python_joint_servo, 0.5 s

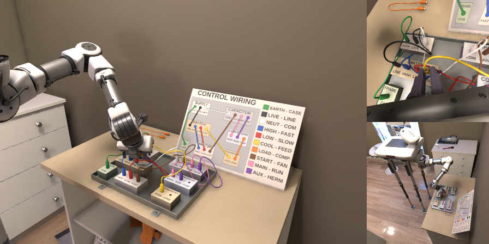R joints -12 102 113 134 -61 -99 -149, 589 -193 91, 58 27 -77, 43 -90 0, 12. Torso joints 676. Base. Camera -19 -752 560, 78 49 -39, 53 -85 1
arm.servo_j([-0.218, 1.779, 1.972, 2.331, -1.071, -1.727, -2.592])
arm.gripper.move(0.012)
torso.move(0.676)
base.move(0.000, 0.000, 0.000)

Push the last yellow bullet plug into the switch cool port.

arm.servo_j([-0.203, 1.737, 2.022, 2.308, -1.017, -1.720, -2.605])
arm.gripper.move(0.000)
